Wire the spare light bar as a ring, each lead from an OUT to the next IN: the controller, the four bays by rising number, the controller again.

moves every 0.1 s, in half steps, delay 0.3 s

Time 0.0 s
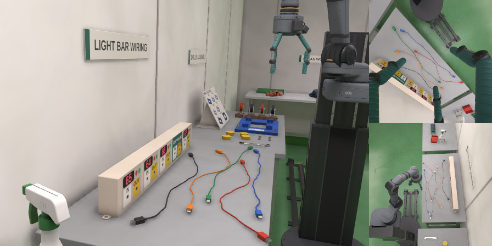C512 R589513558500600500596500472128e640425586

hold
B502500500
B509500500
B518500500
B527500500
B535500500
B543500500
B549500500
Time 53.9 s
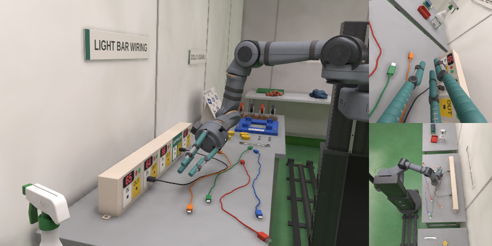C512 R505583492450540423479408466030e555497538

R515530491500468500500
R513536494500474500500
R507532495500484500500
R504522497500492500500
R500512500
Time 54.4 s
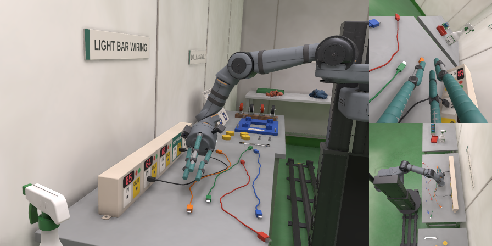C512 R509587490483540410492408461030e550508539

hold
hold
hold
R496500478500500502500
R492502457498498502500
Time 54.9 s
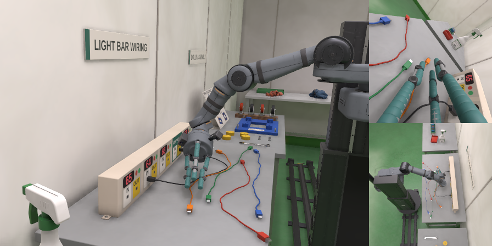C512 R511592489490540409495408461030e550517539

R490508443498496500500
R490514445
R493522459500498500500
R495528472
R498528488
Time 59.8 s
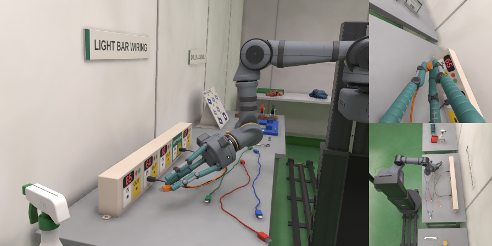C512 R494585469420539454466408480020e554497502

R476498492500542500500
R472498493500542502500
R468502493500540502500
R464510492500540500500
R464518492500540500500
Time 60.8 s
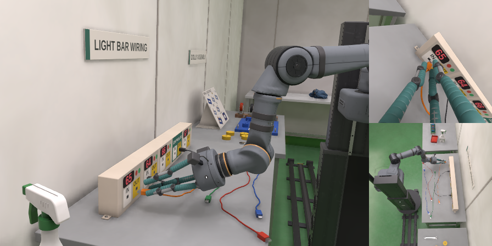C512 R480589467410539519461408506020e563504455

R498500498500500500500
hold
hold
hold
hold
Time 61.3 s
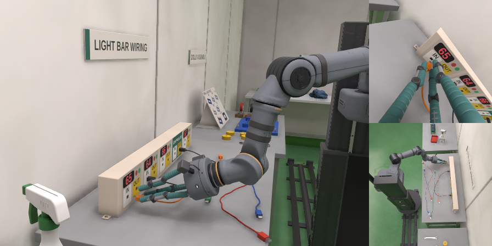C512 R477593466412539526462408510020e563509452

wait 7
R494502501500502502500
R488504502
R484504503
R484502503498500500500
R486500502
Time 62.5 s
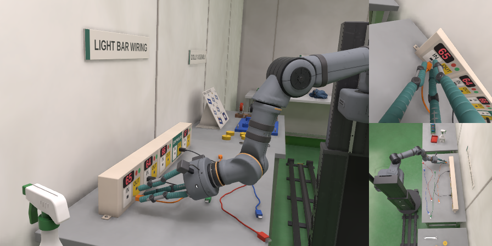C512 R476593466412539526462408510020e563509452

R489498504
R495500507
R497500509
R495500507
R489500504
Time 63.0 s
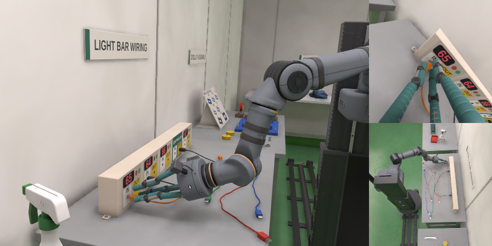C512 R473593467412539527463408511020e562511453

R483500505
R481500507
R479500510
R479502510
R477502510
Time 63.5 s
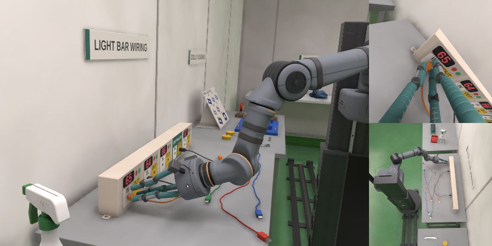C512 R471593468412539527463408511020e561512454

R475502510
hold
hold
R487500506
R497500505
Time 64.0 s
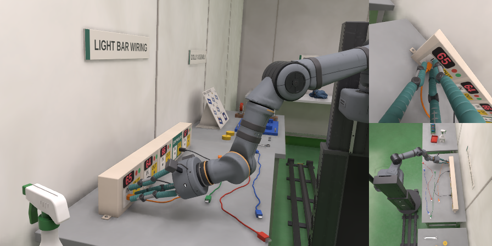C512 R470593468412540526462408511020e560512454

R502500502
R504500501
R506500501
hold
hold
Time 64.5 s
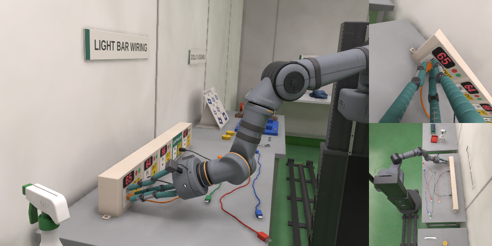C512 R470593468412539526463408511020e561512454

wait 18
R506500499500502500510
hold
hold
hold
hold
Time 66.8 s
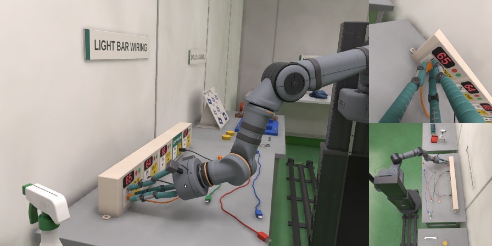C512 R470593468412538527463408511020e561512454

hold
R502492500
R506480499
R514466498
R526452497
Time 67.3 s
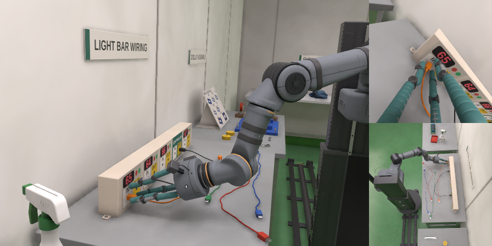C512 R471594468412538527463408511030e561512454

R538454510500506500500
R549472534500514500500
R555488559500522500500
R557496581502528500500
R557500594502532500500
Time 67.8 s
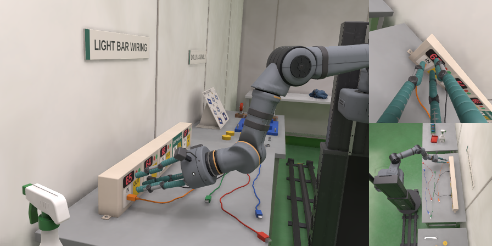C512 R476584468412539528463408512030e563501452

R558502598500534502500
R556502598500532502500
R556502600500532500500
R556500600500534500500
R555500596502534500500
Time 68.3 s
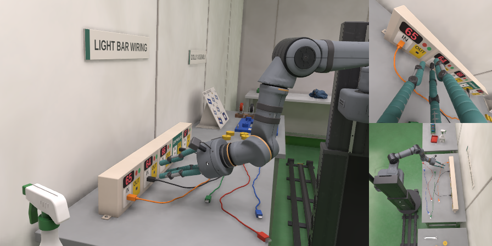C512 R491583489421539548467408520030e566498455

R555500596502532500500
R556500598500532500500e485498539
R556500598500532500500
R556502598500532500500
R557502596500532500500
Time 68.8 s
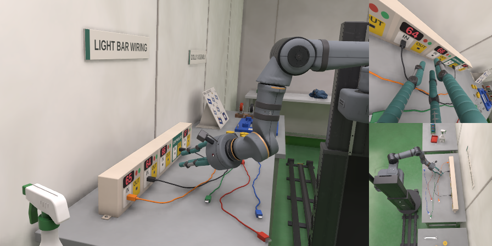C512 R506583515438539569474408529030e566497464

R555500594500532500500
R553500596500532500500
R554502598500532500500
R555508596500530500500
R555518594500530500500
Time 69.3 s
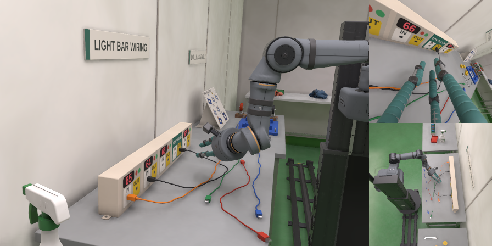C512 R522583541461539583484408535030e563497477

R552530588500530500500
R544538576500526500500
R532536555500518498500
R517526529500508500500
R508514509500502500500
